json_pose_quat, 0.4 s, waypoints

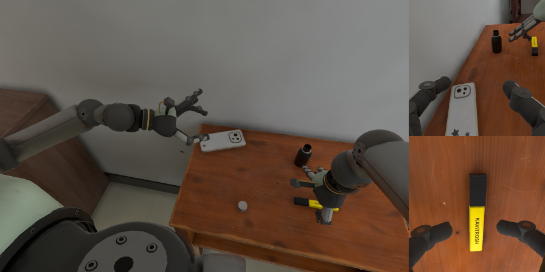R 416 -535 770, 16 -2 -99, 98 10 16, 48, tips 0 -37 131, 23 100 131, 0 29 131, -23 99 132. L 521 -182 919, 35 -88 -33, -93 -28 -26, 63, tips 0 41 145, 23 -103 129, 0 -39 147, -23 -103 129. Camera 77 -314 1408, 62 18 -76, 22 -97 -5
{"right": {"position": [0.416, -0.535, 0.770], "rotation": [0.065, 0.669, 0.739, 0.047], "gripper": 0.048, "thumb": [0.000, -0.037, 0.131], "index": [0.023, 0.100, 0.131], "middle": [0.000, 0.029, 0.131], "ring": [-0.023, 0.099, 0.132]}, "left": {"position": [0.521, -0.182, 0.919], "rotation": [0.255, 0.608, -0.544, 0.520], "gripper": 0.063, "thumb": [0.000, 0.041, 0.145], "index": [0.023, -0.103, 0.129], "middle": [0.000, -0.039, 0.147], "ring": [-0.023, -0.103, 0.129]}}

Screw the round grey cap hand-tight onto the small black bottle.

{"right": {"position": [0.404, -0.480, 0.800], "rotation": [0.046, 0.391, 0.919, 0.015], "gripper": 0.059, "thumb": [0.000, -0.039, 0.137], "index": [0.023, 0.103, 0.128], "middle": [0.000, 0.038, 0.139], "ring": [-0.023, 0.103, 0.129]}, "left": {"middle": [0.000, -0.040, 0.147]}}
